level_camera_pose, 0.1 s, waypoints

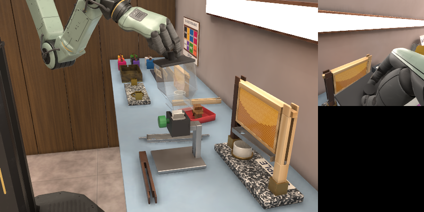R 32 182 864, 48 85 22, 64 -18 -74, 9, tips 19 37 148, 21 77 150, 8 53 76, -14 51 67. Camera 1348, 0 37 93, 100 1 0
R508546466548585522564482426009t500500500i500500500m500500500r500500500

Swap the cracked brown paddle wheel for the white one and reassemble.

R505549472548585522565483426000t501513497i502487496
